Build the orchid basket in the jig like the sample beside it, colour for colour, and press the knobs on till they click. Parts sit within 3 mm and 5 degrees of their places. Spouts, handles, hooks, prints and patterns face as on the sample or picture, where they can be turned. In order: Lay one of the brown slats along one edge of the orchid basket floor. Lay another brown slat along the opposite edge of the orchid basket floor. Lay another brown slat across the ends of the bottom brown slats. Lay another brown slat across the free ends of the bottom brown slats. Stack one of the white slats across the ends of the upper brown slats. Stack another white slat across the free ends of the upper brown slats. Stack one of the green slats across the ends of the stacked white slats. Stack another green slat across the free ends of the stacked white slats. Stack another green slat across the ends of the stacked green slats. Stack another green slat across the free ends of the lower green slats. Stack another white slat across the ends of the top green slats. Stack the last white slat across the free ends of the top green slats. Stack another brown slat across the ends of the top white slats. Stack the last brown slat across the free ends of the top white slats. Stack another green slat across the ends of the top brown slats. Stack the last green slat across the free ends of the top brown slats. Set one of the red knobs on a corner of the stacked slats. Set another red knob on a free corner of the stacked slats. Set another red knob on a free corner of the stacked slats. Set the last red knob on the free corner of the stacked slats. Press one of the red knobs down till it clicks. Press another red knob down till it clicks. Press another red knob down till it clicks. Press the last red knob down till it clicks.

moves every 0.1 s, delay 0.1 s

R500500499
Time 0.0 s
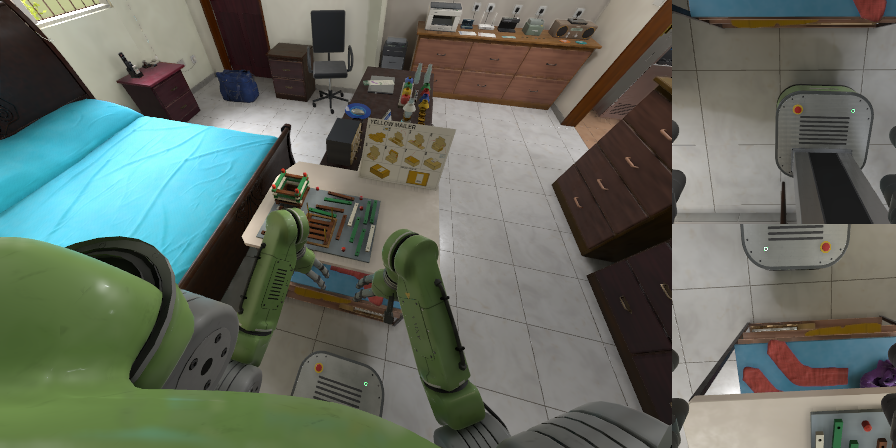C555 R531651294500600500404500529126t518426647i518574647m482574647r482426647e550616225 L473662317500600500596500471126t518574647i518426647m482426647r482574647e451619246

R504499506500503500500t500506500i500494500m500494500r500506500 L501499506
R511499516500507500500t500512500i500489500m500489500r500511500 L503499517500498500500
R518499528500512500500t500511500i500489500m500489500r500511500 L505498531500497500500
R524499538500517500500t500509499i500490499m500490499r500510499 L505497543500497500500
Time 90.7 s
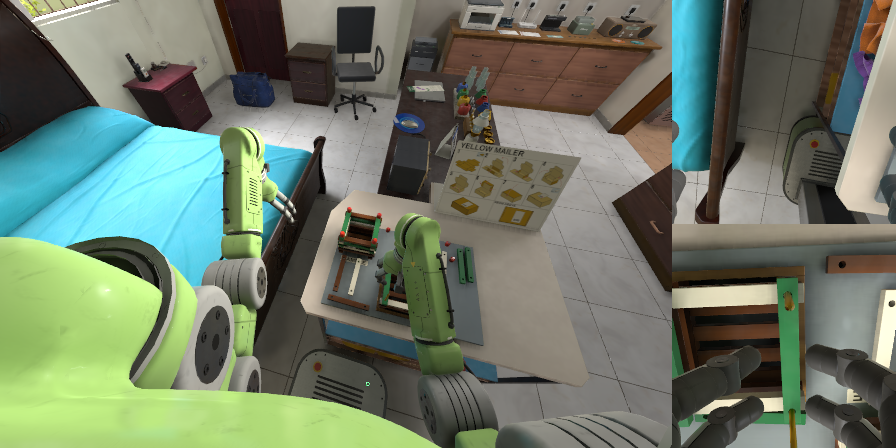C555 R546658318500600500404500528027t518478647i518521646m482522646r482478647e548619244 L446642360500600500599500489126t518574647i518426647m482426647r482574647e452604287

R530491538500502500500
R530503538500502500500
R525519530501502499500
R518533520501502499500e505513515
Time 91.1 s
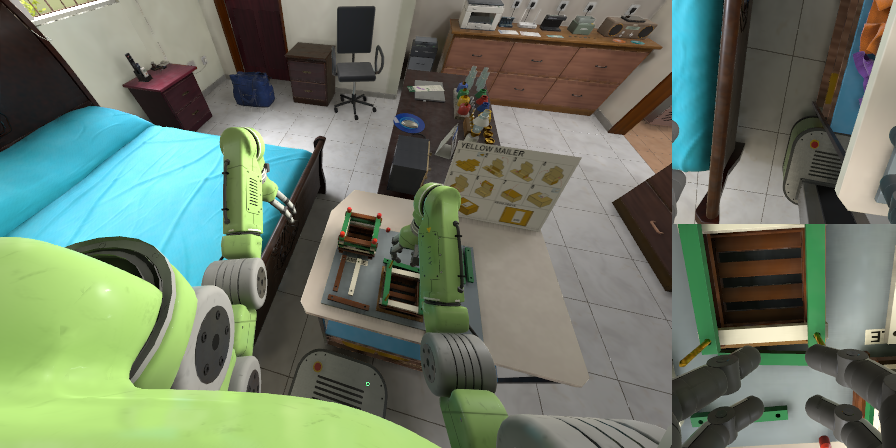C555 R558660333500600499405500530027t518478647i518521646m482522646r482478647e551617259 L446642360500600500599500489126t518574647i518426647m482426647r482574647e452604286

R509543510501502500500
R503546503501502500500
R500540499
R499529498
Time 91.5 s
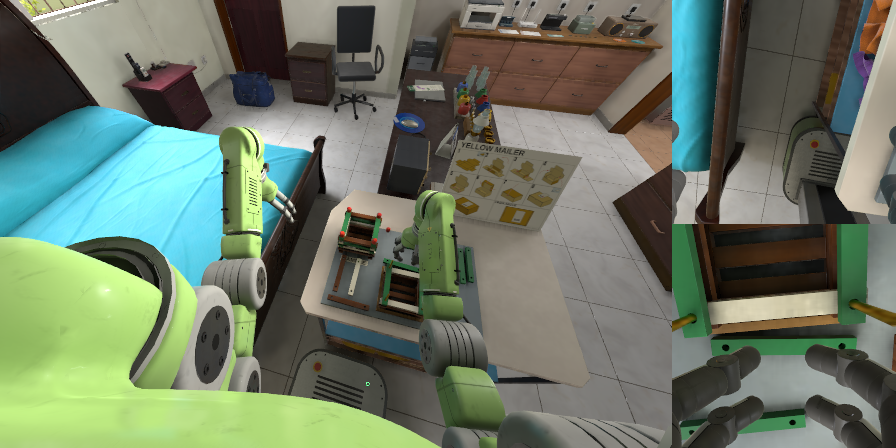C555 R560676336500600499405500533027t518478647i518521646m482522646r482478647e552624260 L446641360500600500599500489126t518574647i518426647m482426647r482574647e452603287

R499516498
R499505499501501500500
hold
hold
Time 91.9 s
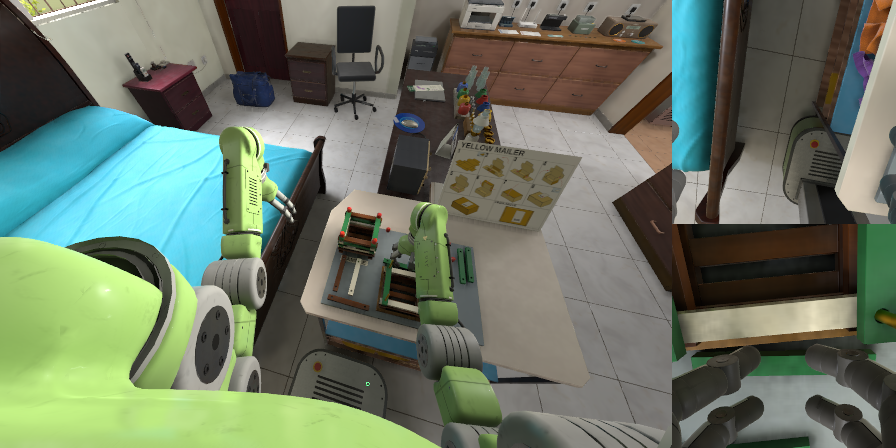C555 R560681336500600500406500533027t518478647i518521646m482522646r482478647e552626259 L446641360500600500599500489126t518574647i518426647m482426647r482574647e452603287

R500505499
R500511499
R501512499
R501509499
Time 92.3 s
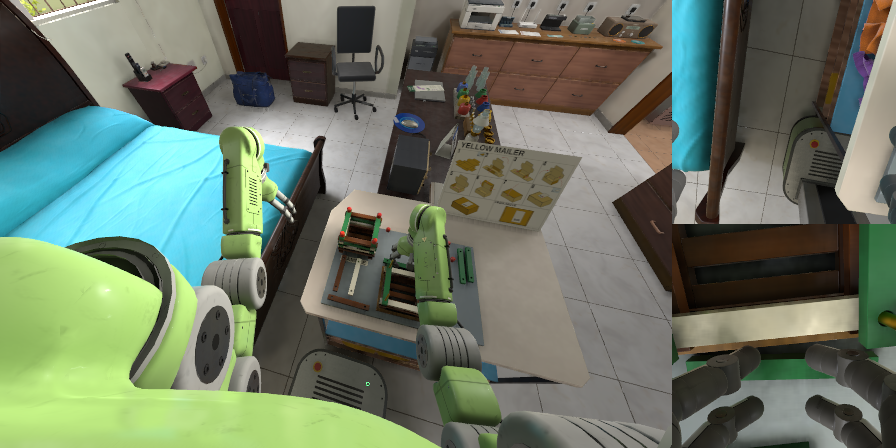C555 R560685336500600500406500533027t518478647i518521646m482522646r482478647e552628259 L446641360500600500599500489126t518574647i518426647m482426647r482574647e452603287

R501505501
R502501504
R503500508
R505500513
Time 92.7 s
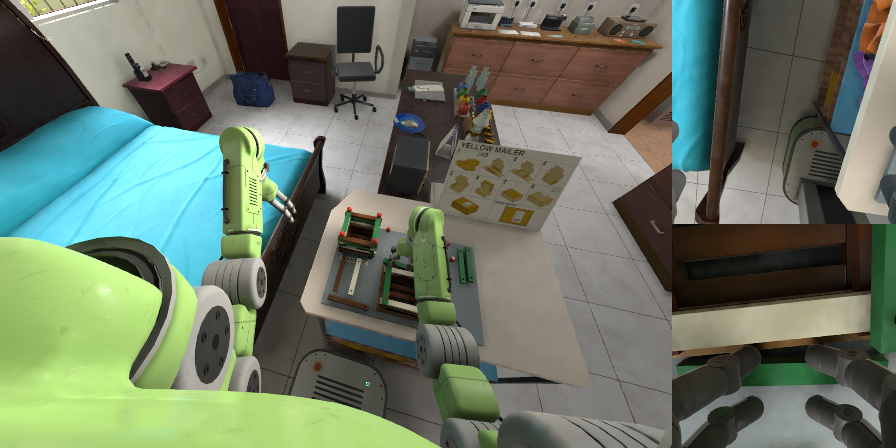C555 R561686338500600500406500534027t518478647i518521646m482522646r482478647e553627262 L446641360500600500599500489126t518574647i518426647m482426647r482574647e452603287

R506500515
R505499514
R503495508i500501501
R503492501501498500500
